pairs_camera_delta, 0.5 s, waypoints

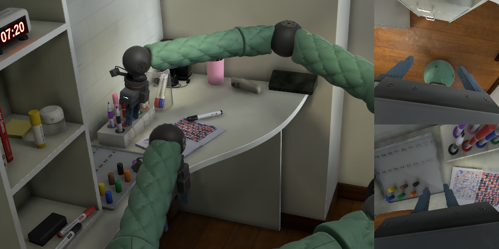R -175 -20 1835, -13 82 55, 38 -47 79, 34. L -32 223 1462, 7 87 48, 44 -46 77, 110. Base. Camera 1768, -7 -87 -49

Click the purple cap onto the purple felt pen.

R: position x=+19 y=+105 z=-34 rotation rx=-0.3 ry=+0.1 rz=-0.2 | L: position x=+0 y=+0 z=+0 rotation rx=-0.1 ry=+0.0 rz=+0.0 | base forward=+0 left=+0 turn_left=+0.0
